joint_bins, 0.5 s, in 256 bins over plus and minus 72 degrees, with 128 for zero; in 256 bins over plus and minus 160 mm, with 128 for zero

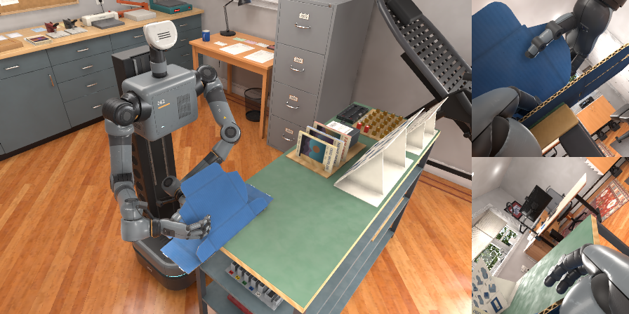R joints 4 13 27 108 89 -79 33, 535 -252 959, 1 100 -3, 99 -1 -11, 55, tips 17 13 124, 27 83 125, 6 86 125, -17 96 120. L joints 55 0 -107 75 -33 -95 120, 473 -196 824, 79 -9 -60, -60 6 -80, 96, tips 17 13 122, 29 -107 123, 6 -108 125, -18 -107 121. Torso joints 621. Base. Camera 1149 -771 1786, -53 61 -59, 75 67 1

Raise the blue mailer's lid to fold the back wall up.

120 129 127 122 146 134 95 145 127 124 128 128 128 128 128 126 128 127 132 128 128 128 128 128 128 128 128 236 128 128 128 128 128 128 128 128 127 128 128 128 128 128 128 128
